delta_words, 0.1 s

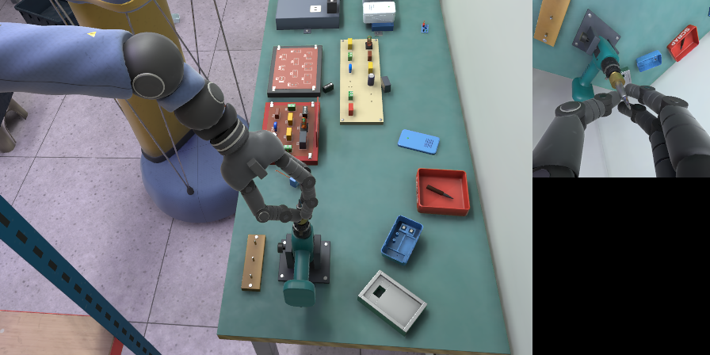R -16 705 444, 52 82 -22, 79 -37 49, 0, tips 0 -12 176, 15 14 178, -15 5 175. Base. Camera 1712, -8 80 59, 99 10 0

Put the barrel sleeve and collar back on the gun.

R right 1 down 2t500498500i500502500m500500500 B500500500
